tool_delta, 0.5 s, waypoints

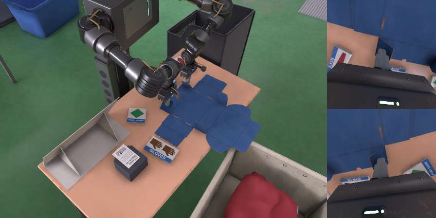R 12 1194 982, 0 100 0, -58 0 -81, 0. L 136 1195 1151, 0 100 0, -58 0 -81, 0. Base. Camera 1252, -1 78 62, 100 1 0

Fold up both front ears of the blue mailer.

R501479533500500500501 L499521534500500500500 B500500500
